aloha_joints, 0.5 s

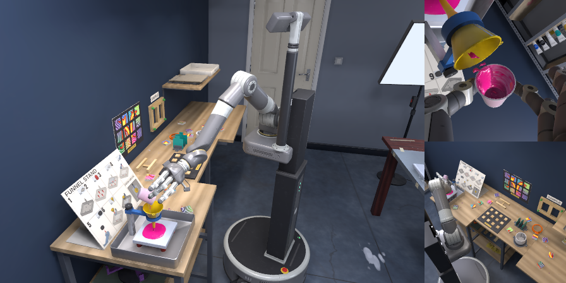R joints -82 46 -10 99 3 -40 -31, 275 800 242, 22 92 -33, -73 38 57, 49, tips 0 -38 176, 30 95 176, 0 35 178, -30 100 175. Torso joints 815. Base. Camera -435 1513 951, 46 -78 -43, -86 -51 1
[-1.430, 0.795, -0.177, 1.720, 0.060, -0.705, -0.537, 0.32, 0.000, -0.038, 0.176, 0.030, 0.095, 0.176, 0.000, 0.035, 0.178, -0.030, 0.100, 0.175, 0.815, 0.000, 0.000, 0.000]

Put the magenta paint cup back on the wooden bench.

[-1.512, 0.813, -0.272, 1.738, 0.083, -0.760, -0.711, 0.23, 0.000, -0.032, 0.175, 0.030, 0.095, 0.176, 0.000, 0.025, 0.176, -0.030, 0.100, 0.175, 0.815, 0.000, 0.000, 0.001]
